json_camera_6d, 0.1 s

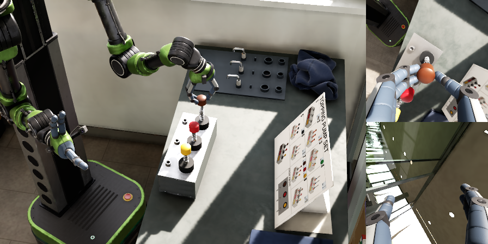R -295 51 1390, 41 -9 -91, -44 -89 -11, 126, tips 0 -75 146, 12 74 147, -12 74 147. L 69 -88 1910, 3 70 71, 98 -15 11, 27, tips 0 22 145, 12 -22 146, -12 -23 146. Base. Camera 1551, -3 -70 -71
{"right": {"position": [-0.295, 0.051, 1.390], "rotation": [0.798, -0.444, 0.408, -0.437, -0.892, -0.115], "gripper": 0.126, "thumb": [0.000, -0.075, 0.146], "index": [0.012, 0.074, 0.147], "middle": [-0.012, 0.074, 0.147]}, "left": {"position": [0.069, -0.088, 1.910], "rotation": [-0.185, -0.697, 0.693, 0.982, -0.152, 0.109], "gripper": 0.027, "thumb": [0.000, 0.022, 0.145], "index": [0.012, -0.022, 0.146], "middle": [-0.012, -0.023, 0.146]}, "base": [0.000, 0.000, 0.000]}

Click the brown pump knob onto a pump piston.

{"right": {"position": [-0.295, 0.051, 1.390], "rotation": [0.798, -0.444, 0.408, -0.437, -0.892, -0.115], "gripper": 0.126, "thumb": [0.000, -0.075, 0.146], "index": [0.012, 0.074, 0.147], "middle": [-0.012, 0.074, 0.147]}, "left": {"position": [0.069, -0.086, 1.912], "rotation": [-0.185, -0.697, 0.693, 0.982, -0.152, 0.110], "gripper": 0.013, "thumb": [0.000, 0.007, 0.140], "index": [0.012, -0.011, 0.143], "middle": [-0.012, -0.011, 0.143]}, "base": [0.000, 0.000, 0.000]}
